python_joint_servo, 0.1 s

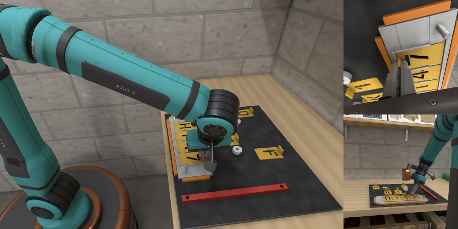R joints -7 -1 116 21 72 -112, 583 135 39, -12 33 -94, -94 -35 0, 3. Camera 605 -293 507, -21 77 -60, 97 24 -3
arm.servo_j([-0.114, -0.023, 2.019, 0.365, 1.253, -1.949])
arm.gripper.move(0.003)

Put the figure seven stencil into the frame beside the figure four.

arm.servo_j([-0.114, -0.022, 2.019, 0.366, 1.252, -1.950])
arm.gripper.move(0.018)
